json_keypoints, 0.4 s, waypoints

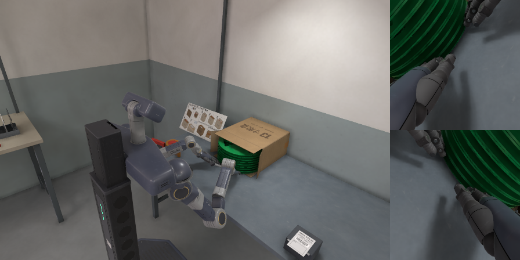R 570 -98 -1, -3 -1 -100, 90 43 -3, 29, tips 56 104 74, 27 144 97, 4 153 102, -17 142 102, -40 122 85. L 568 103 0, -3 1 -100, -91 42 3, 29, tips 55 -104 74, 27 -144 97, 5 -152 103, -18 -145 97, -40 -123 85. Base. Camera -405 -833 996, 60 65 -46, 74 -67 2
{"right": {"points": [573.4, -96.7, 119.4, 547.3, -108.4, 0.2, 592.0, -87.4, -1.3], "thumb": [55.6, 103.8, 74.4], "index": [27.2, 143.7, 96.8], "middle": [4.3, 152.7, 102.1], "ring": [-17.1, 141.5, 101.8], "little": [-39.8, 122.4, 84.8]}, "left": {"points": [571.7, 101.6, 119.5, 545.5, 113.2, 0.4, 590.2, 92.6, -1.3], "thumb": [55.3, -103.8, 74.3], "index": [26.9, -143.8, 96.6], "middle": [4.8, -152.3, 102.7], "ring": [-17.7, -145.1, 97.2], "little": [-40.0, -122.9, 85.3]}, "base": [0.0, 0.0, 0.000]}

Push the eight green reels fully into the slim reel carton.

{"right": {"points": [622.1, -95.4, 115.9, 600.7, -105.2, -4.5, 647.5, -84.2, -3.6], "thumb": [54.8, 104.2, 74.7], "index": [27.2, 143.7, 96.3], "middle": [5.0, 156.7, 97.2], "ring": [-17.4, 145.0, 97.3], "little": [-39.8, 122.2, 84.9]}, "left": {"points": [621.4, 101.7, 115.2, 599.2, 111.0, -5.1, 645.9, 90.5, -4.4], "thumb": [56.2, -103.8, 74.7], "index": [26.9, -143.7, 96.7], "middle": [4.5, -157.5, 97.3], "ring": [-17.6, -144.3, 97.9], "little": [-39.5, -122.2, 86.0]}, "base": [0.0, -0.1, 0.000]}
